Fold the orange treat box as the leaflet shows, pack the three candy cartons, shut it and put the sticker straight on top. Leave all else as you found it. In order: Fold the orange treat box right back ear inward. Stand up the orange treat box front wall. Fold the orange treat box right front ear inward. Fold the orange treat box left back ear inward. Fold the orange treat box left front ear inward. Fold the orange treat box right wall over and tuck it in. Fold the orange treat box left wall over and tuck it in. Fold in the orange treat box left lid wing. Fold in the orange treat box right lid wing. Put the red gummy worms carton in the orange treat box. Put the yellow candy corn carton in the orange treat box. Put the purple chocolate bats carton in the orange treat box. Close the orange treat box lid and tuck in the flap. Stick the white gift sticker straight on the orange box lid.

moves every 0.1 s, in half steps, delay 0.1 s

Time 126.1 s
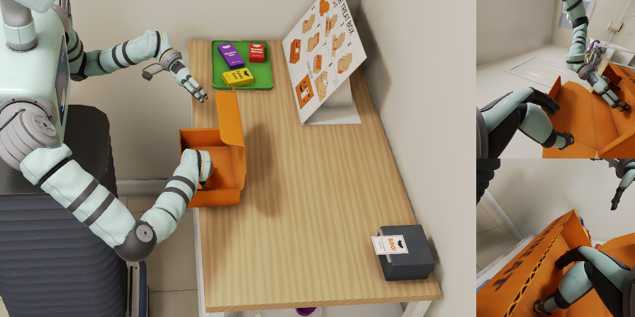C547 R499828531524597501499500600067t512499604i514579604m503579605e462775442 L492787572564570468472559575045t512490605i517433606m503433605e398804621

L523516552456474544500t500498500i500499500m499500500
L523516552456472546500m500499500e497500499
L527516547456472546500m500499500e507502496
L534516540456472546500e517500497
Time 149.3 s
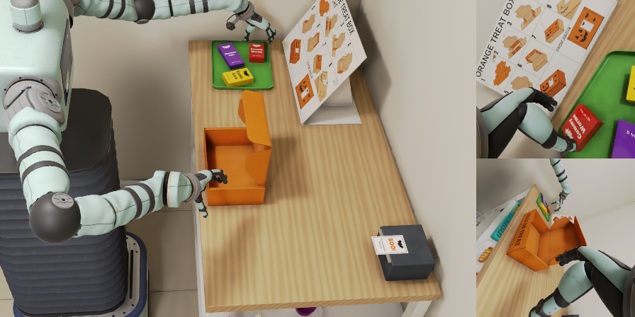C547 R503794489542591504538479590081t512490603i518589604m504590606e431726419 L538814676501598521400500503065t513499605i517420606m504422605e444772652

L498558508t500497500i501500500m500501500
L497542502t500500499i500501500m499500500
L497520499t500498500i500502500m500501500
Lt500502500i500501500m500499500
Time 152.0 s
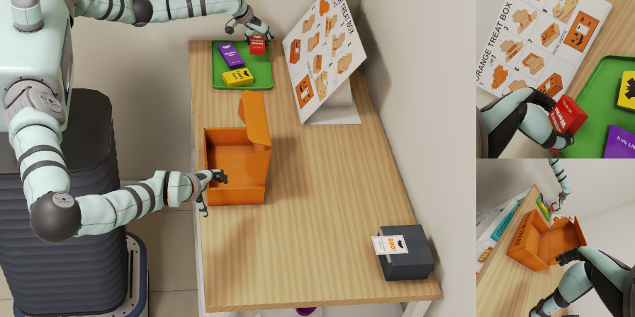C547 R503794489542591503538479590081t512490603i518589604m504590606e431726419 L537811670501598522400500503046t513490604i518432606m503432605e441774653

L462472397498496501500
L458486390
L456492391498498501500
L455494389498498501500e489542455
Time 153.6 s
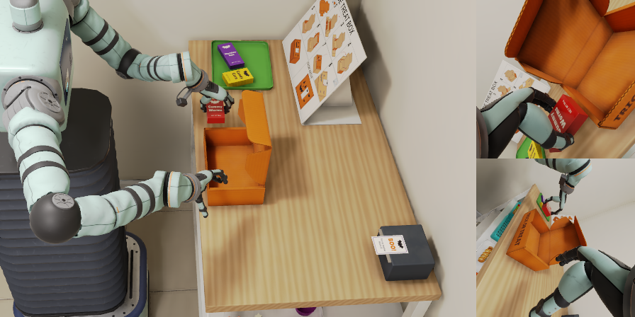C547 R503794489542591503538479590081t512490603i518589604m504590606e431726419 L503803571499598522400500494046t512490604i518432606m503432605e439795611

L514504386500498500500e534470422
L519506387e552448440
L520506389e568426453
L520506389e570410450
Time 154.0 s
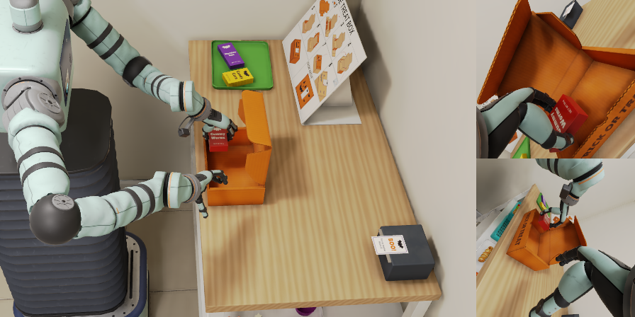C547 R503794489542591504538479590081t512490603i518589604m504590606e431726419 L507805544499597523400500493046t513490604i518432606m503432605e450784596

L519506399497498499500t501491500e560406441
L512500440e535436462
hold
hold
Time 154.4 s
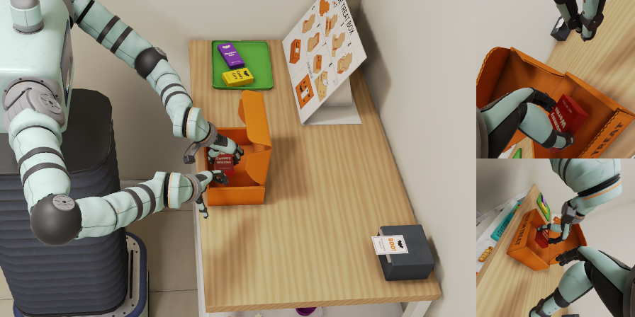C547 R503794488542591504538478590081t512490603i518589604m504590606e431726419 L510806530499597523400501492046t513490605i518432606m503432605e458771588

hold
hold
L498498501498500501500
L507518500e507486500
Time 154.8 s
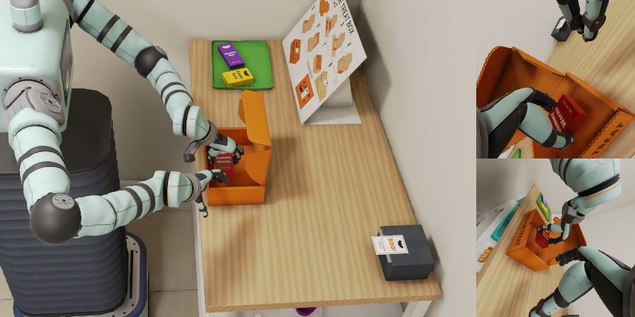C547 R503794489542591504538479590081t512490603i518589604m504590606e431726419 L510806530498598521400500492046t513490605i518432606m503432605e458771588

L523552502e518470498
L529570505e519464493
L523564507e513470487
L515548505e507478484
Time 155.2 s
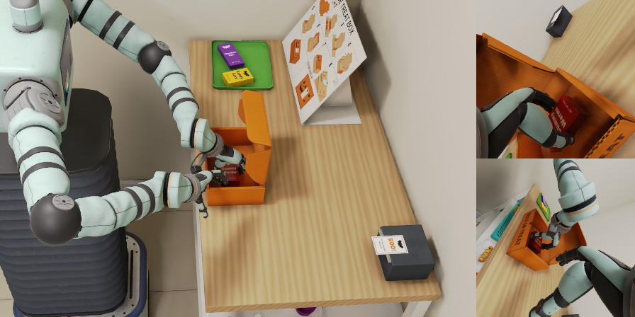C547 R503794489542591504538479590081t512490603i518589604m504590606e431726419 L516820531498598522400500492046t513490605i518432606m503432605e461765587

L507538503e501486483
L501526502e498494485
L499508503e499496491
Lt500496500i500502500m500502500e501500497
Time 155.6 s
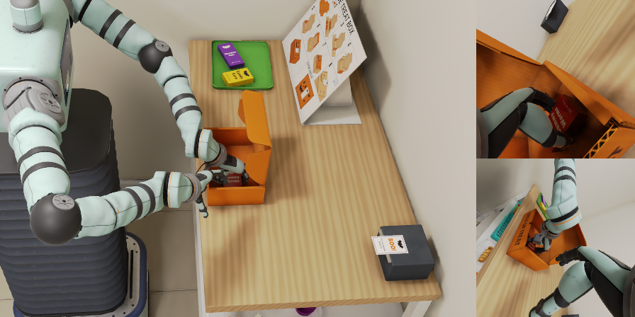C547 R503794489542591504538479590081t512490603i518589604m504590606e431726419 L517826531498598522400500492046t513490605i518432606m503432605e461763584

Lt501500500i500500501m500501500
Lt500501500i500499500m500499500
Lt500502500i500498500m500498500
Lt500502500m500497500
Lt500503500i500497500m500497500
Lt500507500i500492500m500492500
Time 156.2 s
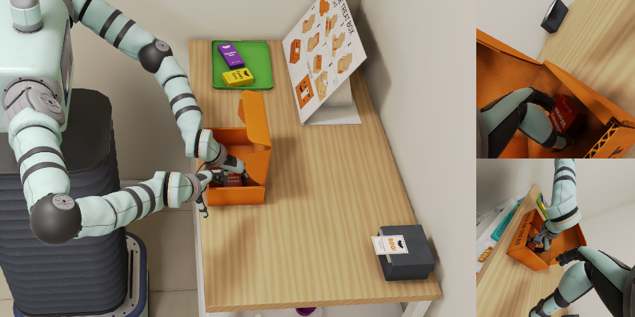C547 R503794489542591504538479590081t512490603i518589604m504590606e431726419 L517826531498598521400500492051t513493605i518430606m503430605e461763585

hold
Lt500504500
hold
hold
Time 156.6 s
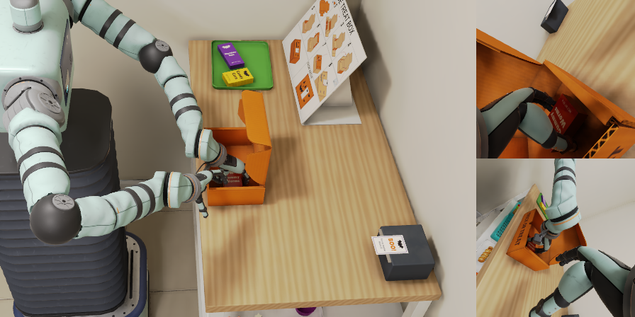C547 R503794489542591504538479590081t512490603i518589604m504590606e431726419 L517826531498598521400500492064t513499605i518422606m503423605e461763585

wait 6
L498496504
hold
hold
hold
L483446503t500503500i500497500m500497500e520474521
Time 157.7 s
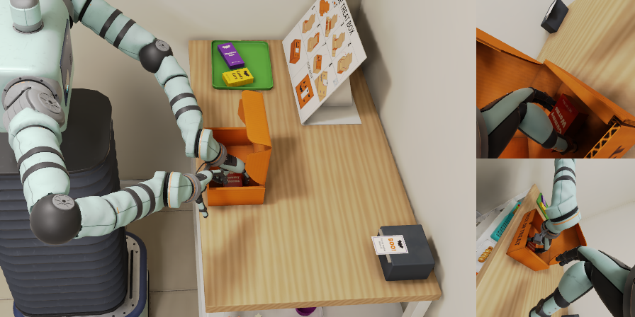C547 R503794489542591504538479590081t512490603i518589604m504590606e431726419 L517826531498598521400500492064t513499605i518422606m503422605e461763585

L468400513500502500500
L458400542500510500500
L453422572498518501500
L461450600496526505500
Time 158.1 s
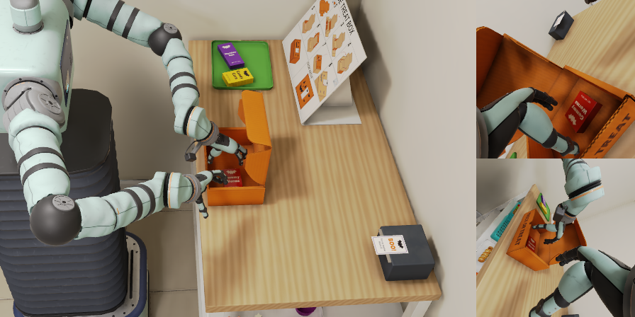C547 R503794489542591504538478590081t512490603i518589604m504590606e431726419 L509807539501598520400501500070t513502605i518419606m503420605e467757604

L470474618496534505500
L474484625496536505500e476484654
L479486626496536505500
L488488625496538505500
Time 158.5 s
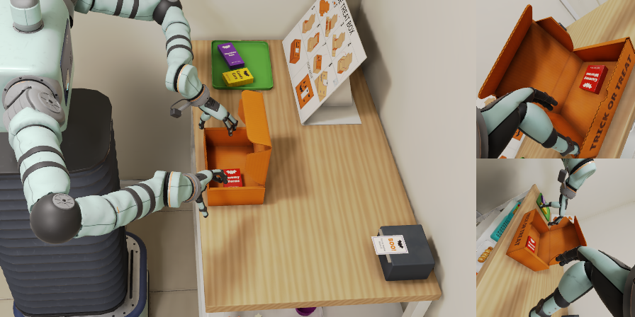C547 R503794489542591504538478590081t512490603i518589604m504590606e431726419 L504803565503599516404498526070t513502605i518419606m503420605e462754637

L501494627494540506500
L519500625494542506500
L533504621494542506500
L539504619493542504500
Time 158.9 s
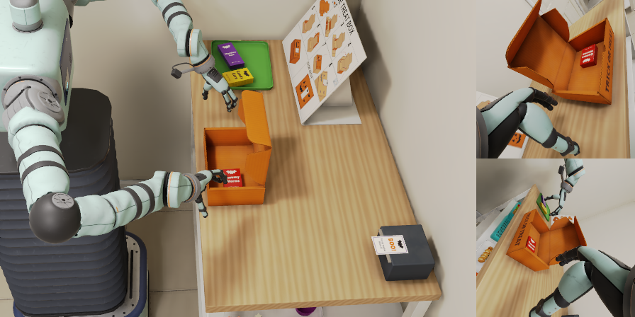C547 R503794489542590504538478590081t512490603i518589604m504590606e431726419 L507804592502599511417496555070t513502605i518419606m503420605e447748662

L539504619493544504500
L539502619494542501500
L541502618494542501500
L541506618495542503500
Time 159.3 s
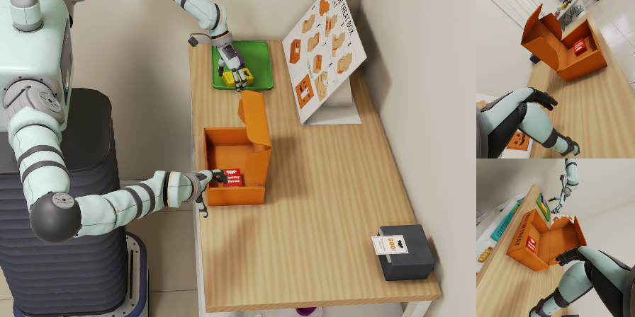C547 R503794489542591504538479590081t512490603i518589604m504590606e431726419 L516805619502600505438497579070t513502605i518419606m503420605e440744669

L538512615494540501500
L535528610496534500500
L532540598498526501500
L516528556500514500500
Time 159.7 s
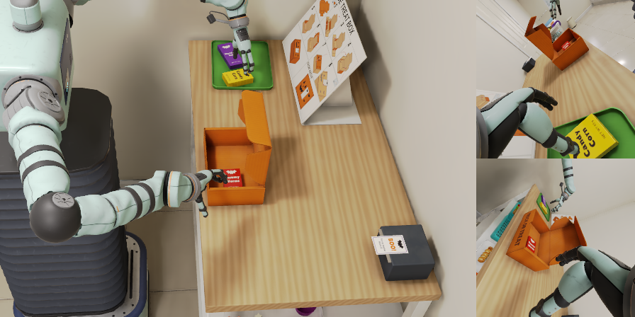C547 R503794489542591503538479590081t512490603i518589604m504590606e431726419 L524811643501600499460501592070t513502605i518419606m503420605e447752661

hold
L497498499
hold
hold
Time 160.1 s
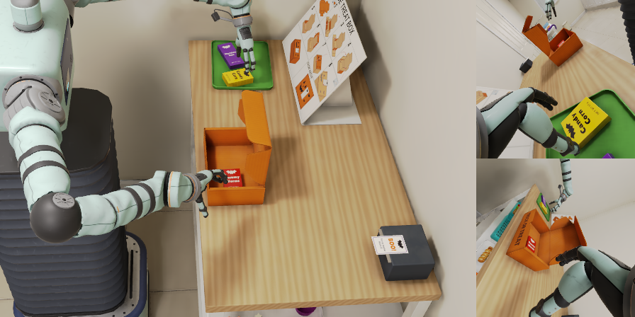C547 R503794489542590504538479590081t512490603i518589604m504590606e431726419 L525813645501600500462500593070t513502605i518419606m503420605e448753659

hold
hold
hold
L498496497
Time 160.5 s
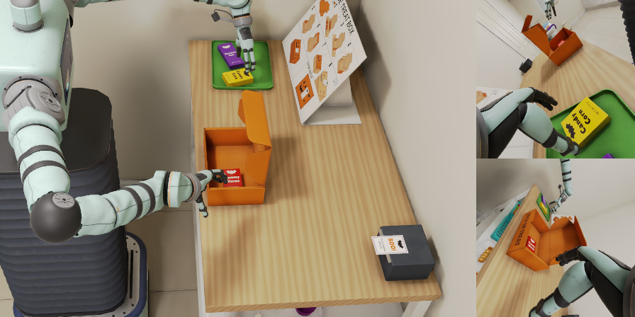C547 R503794489542591504538479590081t512490603i518589604m504590606e431726419 L525813645501600500462500593070t513502605i518419606m503420605e448753659

hold
hold
L497498499
hold
L498518501499500503500
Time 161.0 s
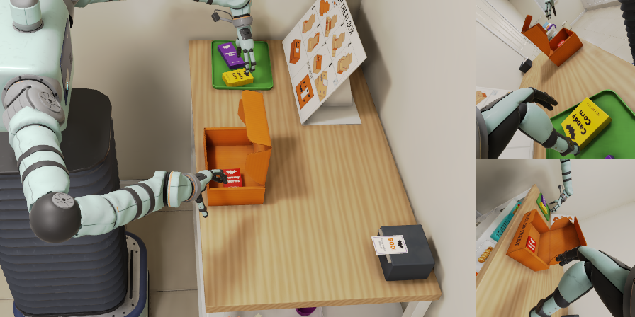C547 R503794489542591504538479590081t512490603i518589604m504590606e431726419 L525813645501600500462500593070t513502605i518419606m503420605e448753659

L499552503
L499564503
L498554501
L497532499
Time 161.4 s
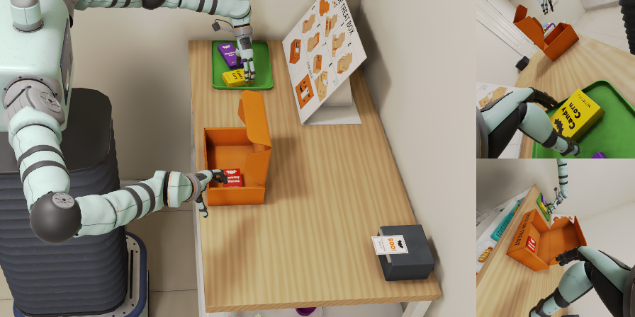C547 R503794489542591503538479590081t512490603i518589604m504590606e431726419 L525824645500600500462500593070t513502605i518419606m503420605e452758653

L497510499
hold
hold
Lt500496500i500504500m500505500
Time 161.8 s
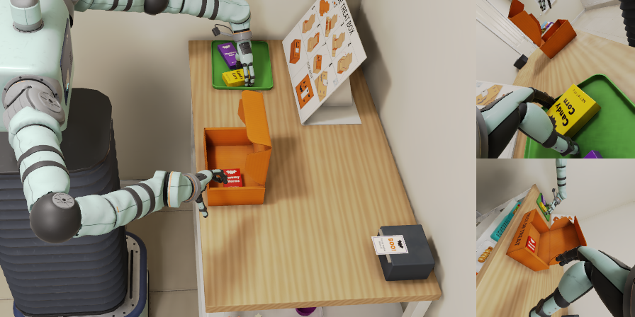C547 R503794489542591504538479590081t512490603i518589604m504590606e431726419 L525827645500600500462500593070t513502605i518419606m503420605e454760649

Lt500490500i500509500m500511500
Lt500490500i500510500
Lt499492500i500508500m500505500
Lt499502500i500503500m501500500
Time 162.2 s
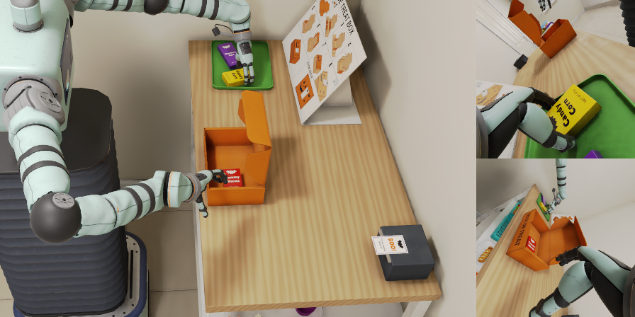C547 R503794489542591504538479590081t512490603i518589604m504590606e431726419 L526827645500600500462500593054t513494605i518428606m503428605e454760649

Lt500499500i500499500m500501500
Lt501495500i500501500m500503500
Lt501491500i500503500
hold
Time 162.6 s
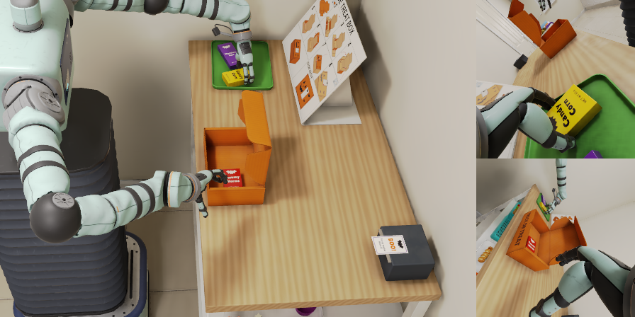C547 R503794489542591504538479590081t512490603i518589604m504590606e431726419 L526827645500600500462500593053t513494605i518428606m503429606e454760649

Li500504499m500504499
hold
hold
hold
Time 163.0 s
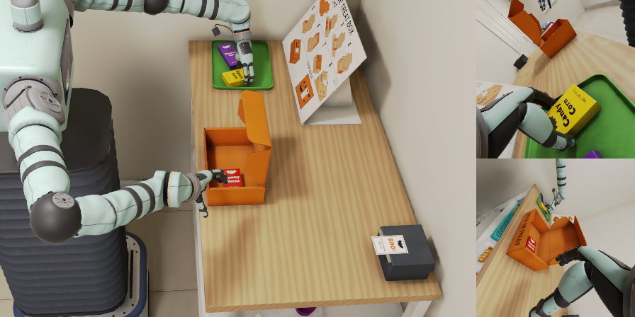C547 R503794489542591504538479590081t512490603i518589604m504590606e431726419 L526827645500600500462500593052t513494605i518429605m503429605e454760649

hold
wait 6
L494496499
hold
hold
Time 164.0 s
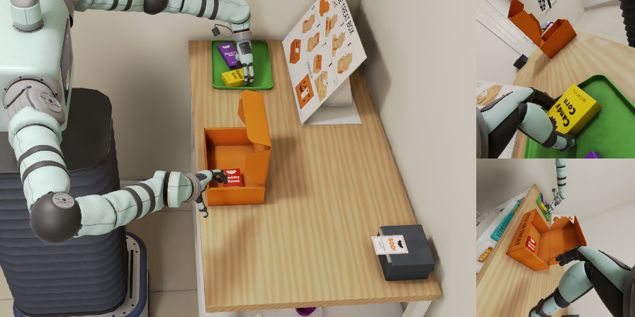C547 R503794489542591504538479590081t512490603i518589604m504590606e431726419 L525827645500600500462500592052t513494605i518429605m503429605e453760649

L496494500
hold
L497490499
L497462495500496500500t499493500
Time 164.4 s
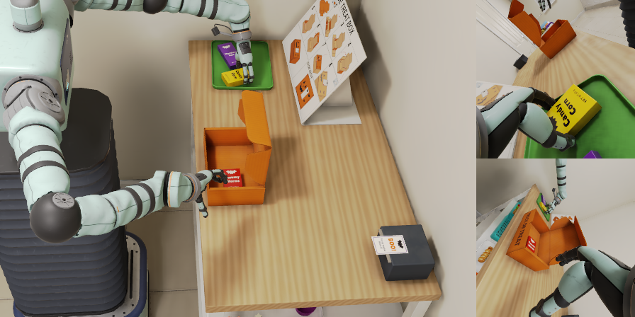C547 R503794489542591504538479590081t512490603i518589604m504590606e431726419 L525827645500600500462500593052t513494605i518429605m503429605e453760650

L496432486500494500500
L491416466498488501500e466456559
L483414447498478501500
L475436426498470501500
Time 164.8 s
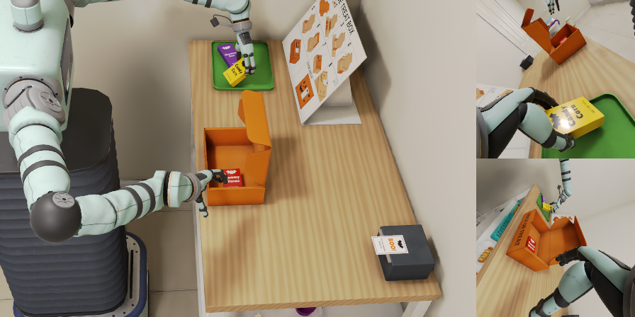C547 R503794489542591504538479590081t512490603i518589604m504590606e431726419 L524810638500600501453499588052t512494605i518429605m503429605e444751663

L467462410498464501500
L463478398498460501500
L460488398499458498500
L459490396497458499500t501492500
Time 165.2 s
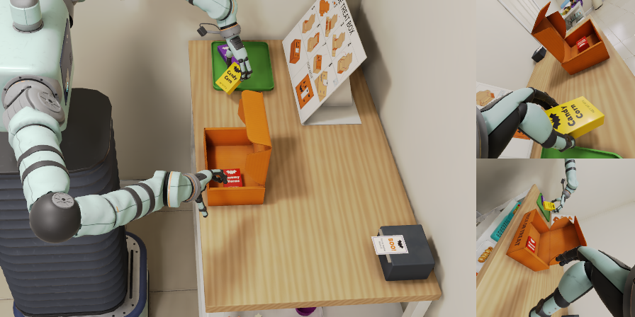C547 R503794489542591504538479590081t512490603i518589604m504590606e431726419 L517805617500600501429499570052t512494605i518429605m503429605e440742669

L457490397497460502500
L458490399498458501500
L460490398498458501500
L463490398497458499500
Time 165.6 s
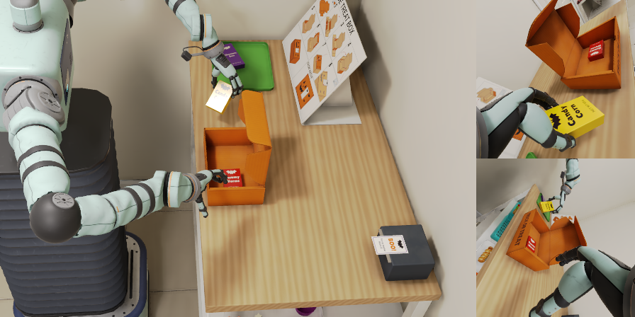C547 R503794489542591503538479590081t512490603i518589604m504590606e431726419 L508804594499600500410499545052t513494605i518429605m503429605e446743664

L466492399499456498500
L479494398500456500500
L494502395498454501500
L514510397498454501500
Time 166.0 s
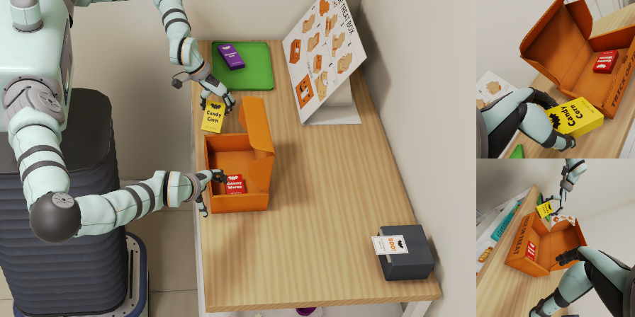C547 R503794489542591503538479590081t512490603i518589604m504590606e431726419 L504803574500600500401500517052t512494605i518429605m503429605e455749652

L526514406500458500500
L517510445500474500500t502492500i499503501
L504502483
hold
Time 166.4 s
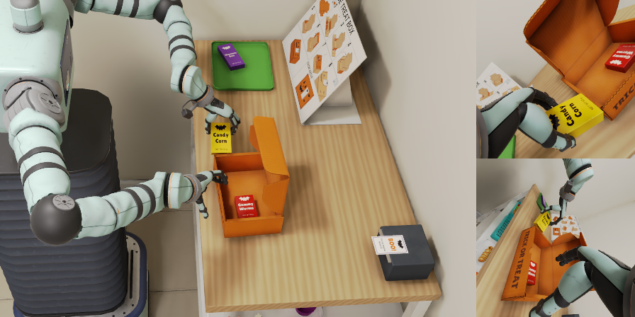C547 R503794488542591504538478590081t512490603i518589604m504590606e431726419 L508806558500600500400500492052t513494605i517429606m503429605e465754629

hold
hold
hold
L501500502
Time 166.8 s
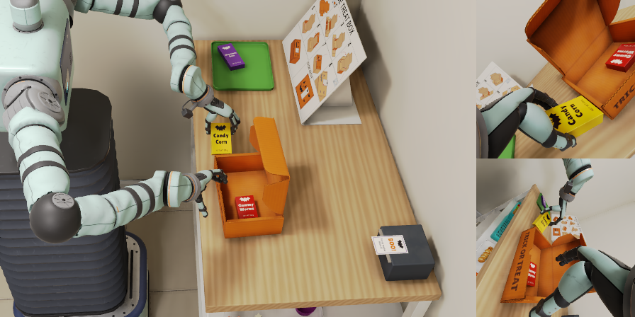C547 R503794489542591504538479590081t512490603i518589604m504590606e431726419 L508806558500600499400500493052t514494605i517429606m503429605e465754629

L502500503t499493499i500504499
hold
hold
hold
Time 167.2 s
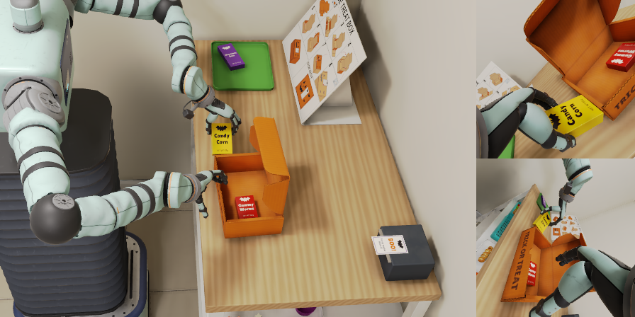C547 R503794489542591504538479590081t512490603i518589604m504590606e431726419 L508806559500600499400500493052t513494604i517429605m503429605e465755630

hold
R508496483503510508500 L498468504
R520496464505520516500 L498440501
R523494457504524518500 L502444477500498500500
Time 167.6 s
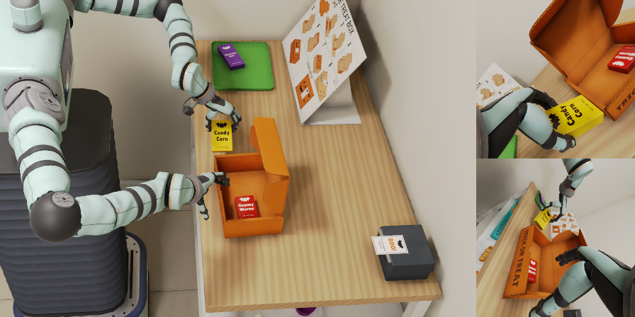C547 R505794486539592503544479587081t512490603i518589604m504590606e431725419 L508802559500600499400500492052t513494604i517429605m503430605e465753630

R522496456504524518500 L507462446502496499500
R522496456504522518500 L512478424502494499500
R525496456504524518500 L513490414500494500500
R525496456504524518500 L514502416
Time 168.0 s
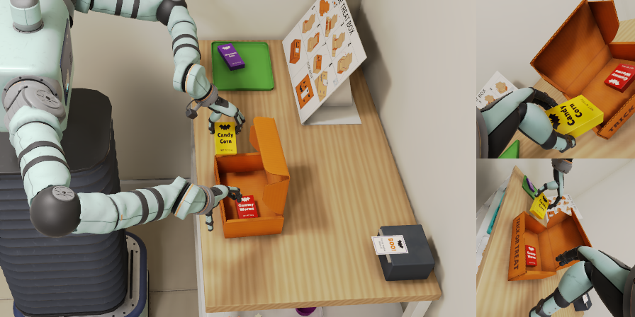C547 R511794474523597500564485576081t512490603i518589604m504590606e432722420 L511795543500600500401500488052t513494604i517429605m503429605e470748614

R523496457505524516500 L516512427499496498500
R521494459503524517500 L516530454
R521494461503522517500 L518546484
R512496478504512510500 L512532500
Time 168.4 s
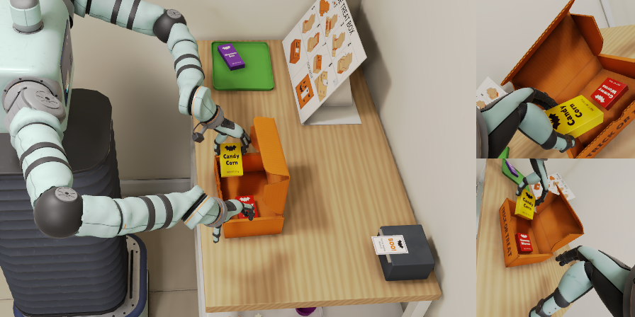C547 R516794465510600501578492563081t512490603i518589604m504590606e434723421 L515802532500600500401500486052t513494604i517429605m503429605e469751601

L502510503
hold
hold
R497496502
